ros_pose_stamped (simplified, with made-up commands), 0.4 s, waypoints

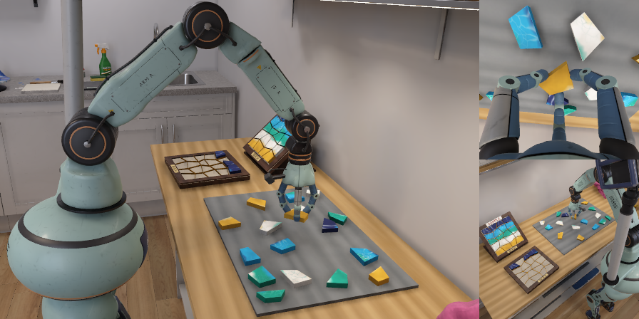R 509 -58 77, 1 -2 -100, 39 92 -1, 39, tips 0 -28 146, 24 13 146, -23 14 146. Base. Camera 48 -1074 654, 26 90 -36, 96 -27 1
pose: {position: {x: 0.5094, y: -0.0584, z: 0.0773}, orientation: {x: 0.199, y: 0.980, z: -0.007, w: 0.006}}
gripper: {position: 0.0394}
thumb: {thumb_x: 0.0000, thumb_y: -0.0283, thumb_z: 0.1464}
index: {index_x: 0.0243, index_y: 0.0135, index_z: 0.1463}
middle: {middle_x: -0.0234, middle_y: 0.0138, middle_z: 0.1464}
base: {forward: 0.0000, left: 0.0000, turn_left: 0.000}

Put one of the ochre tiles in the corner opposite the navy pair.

pose: {position: {x: 0.4416, y: 0.0709, z: 0.0772}, orientation: {x: 0.301, y: 0.954, z: -0.012, w: -0.004}}
gripper: {position: 0.0249}
thumb: {thumb_x: 0.0000, thumb_y: -0.0225, thumb_z: 0.1446}
index: {index_x: 0.0172, index_y: 0.0097, index_z: 0.1440}
middle: {middle_x: -0.0155, middle_y: 0.0096, middle_z: 0.1432}
base: {forward: -0.0002, left: -0.0002, turn_left: 0.000}
